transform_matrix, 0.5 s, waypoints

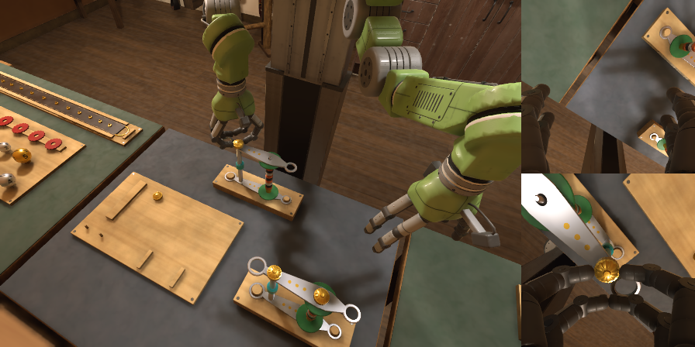R 323 -31 1030, 1 0 -100, 76 -65 0, 24, tips 19 -21 131, 18 19 130, -18 7 131, -18 -7 131. L 421 395 1081, 0 0 -100, 59 -81 0, 126, tips 18 74 147, 18 -74 147, -18 -74 147, -18 74 147. Base. Camera 768 258 1540, -57 -28 -77, -45 89 1
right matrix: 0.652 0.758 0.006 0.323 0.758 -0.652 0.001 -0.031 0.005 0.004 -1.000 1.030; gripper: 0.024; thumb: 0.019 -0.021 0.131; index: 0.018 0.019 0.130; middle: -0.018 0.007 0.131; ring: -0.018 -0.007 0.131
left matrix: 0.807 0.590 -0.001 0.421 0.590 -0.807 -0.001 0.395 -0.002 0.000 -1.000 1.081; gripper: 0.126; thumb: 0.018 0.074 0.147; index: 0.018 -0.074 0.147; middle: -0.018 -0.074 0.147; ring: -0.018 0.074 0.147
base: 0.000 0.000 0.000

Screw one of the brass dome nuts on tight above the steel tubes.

right matrix: 0.942 0.336 0.004 0.318 0.336 -0.942 -0.003 -0.023 0.003 0.004 -1.000 1.029; gripper: 0.005; thumb: 0.019 -0.011 0.127; index: 0.018 0.007 0.126; middle: -0.018 -0.002 0.125; ring: -0.018 0.002 0.125
